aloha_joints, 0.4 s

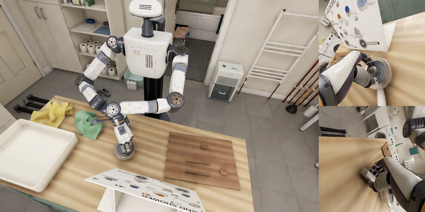R joints 43 32 -51 102 82 -65 -72, 500 -22 17, 34 25 -91, -40 91 10, 22, tips 15 27 124, 21 63 125, 4 65 125, -12 61 122, -27 61 109. L joints 71 9 -74 76 31 -107 101, 635 45 61, 0 0 -100, -70 -71 0, 39, tips 15 -19 124, 24 -74 126, 6 -74 126, -10 -40 66, -22 -39 60. Torso joints 629. Base. Camera 1016 312 845, -67 -15 -73, -25 97 4
[1.231, 0.152, -1.290, 1.330, 0.548, -1.867, 1.757, 0.41, 0.015, -0.019, 0.124, 0.024, -0.074, 0.126, 0.006, -0.074, 0.126, -0.010, -0.040, 0.066, -0.022, -0.039, 0.060, 0.743, 0.566, -0.887, 1.789, 1.433, -1.142, -1.265, 0.22, 0.015, 0.027, 0.124, 0.021, 0.063, 0.125, 0.004, 0.065, 0.125, -0.012, 0.061, 0.122, -0.027, 0.061, 0.109, 0.629, 0.000, 0.000, 0.000]

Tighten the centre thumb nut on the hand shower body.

[1.228, 0.154, -1.288, 1.328, 0.550, -1.891, 1.794, 0.27, 0.015, -0.026, 0.124, 0.024, -0.065, 0.126, 0.006, -0.065, 0.126, -0.010, -0.040, 0.065, -0.021, -0.039, 0.060, 0.742, 0.567, -0.887, 1.790, 1.429, -1.140, -1.257, 0.07, 0.020, 0.045, 0.118, 0.020, 0.056, 0.123, 0.004, 0.059, 0.123, -0.012, 0.057, 0.121, -0.027, 0.061, 0.109, 0.630, 0.000, 0.000, 0.000]
